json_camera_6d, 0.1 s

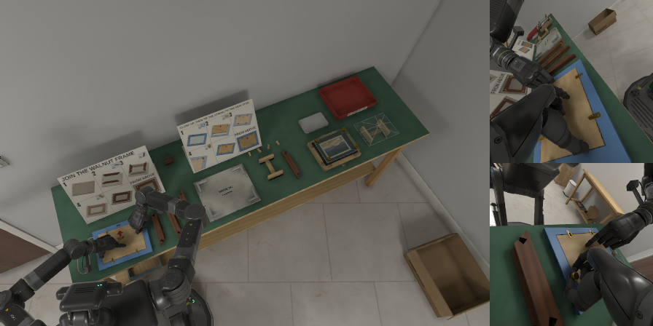R -513 326 1735, -2 46 89, -51 76 -40, 0, tips 18 36 107, 19 54 107, 6 45 62, -10 42 56, -22 42 51. L -638 427 1665, -1 46 89, -88 42 -23, 68, tips 16 10 123, 15 -102 125, 6 -44 74, -10 -40 66, -21 -39 60. Base. Camera 1709, 1 -46 -89
{"right": {"position": [-0.513, 0.326, 1.735], "rotation": [0.860, 0.461, -0.220, -0.511, 0.760, -0.402], "gripper": 0.000, "thumb": [0.018, 0.036, 0.107], "index": [0.019, 0.054, 0.107], "middle": [0.006, 0.045, 0.062], "ring": [-0.010, 0.042, 0.056], "little": [-0.022, 0.042, 0.051]}, "left": {"position": [-0.638, 0.427, 1.665], "rotation": [0.481, 0.782, -0.396, -0.877, 0.421, -0.232], "gripper": 0.068, "thumb": [0.016, 0.010, 0.123], "index": [0.015, -0.102, 0.125], "middle": [0.006, -0.044, 0.074], "ring": [-0.010, -0.040, 0.066], "little": [-0.021, -0.039, 0.060]}, "base": [0.000, 0.000, 0.000]}

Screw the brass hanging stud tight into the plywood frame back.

{"right": {"position": [-0.515, 0.323, 1.733], "rotation": [0.859, 0.462, -0.220, -0.511, 0.761, -0.400], "gripper": 0.000, "thumb": [0.019, 0.048, 0.100], "index": [0.020, 0.045, 0.103], "middle": [0.006, 0.045, 0.062], "ring": [-0.011, 0.043, 0.056], "little": [-0.022, 0.042, 0.050]}, "left": {"position": [-0.643, 0.437, 1.677], "rotation": [0.493, 0.774, -0.397, -0.869, 0.418, -0.263], "gripper": 0.053, "thumb": [0.019, 0.009, 0.123], "index": [0.014, -0.091, 0.127], "middle": [0.007, -0.044, 0.074], "ring": [-0.010, -0.040, 0.067], "little": [-0.021, -0.039, 0.060]}, "base": [0.000, 0.000, 0.000]}
